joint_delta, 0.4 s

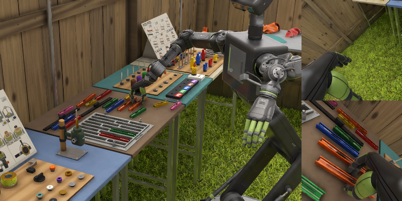R joints 61 73 -86 112 33 -71 96, 447 -406 821, 0 0 -100, 76 -65 0, 28, tips 15 26 125, 24 68 126, 7 68 126, -10 41 66, -21 39 60. L joints 48 129 -51 127 81 -55 58, 290 528 1058, 1 0 -100, -76 -65 0, 96, tips 15 12 123, 21 -106 124, 4 -106 125, -13 -107 122, -28 -104 102. Torso joints 411. Base. Camera 1011 1728 1753, -26 -88 -39, -96 28 1

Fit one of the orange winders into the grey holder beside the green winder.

R500500500498500501499486t500507500i500492500m500494500r500500500l500500500 B500500500
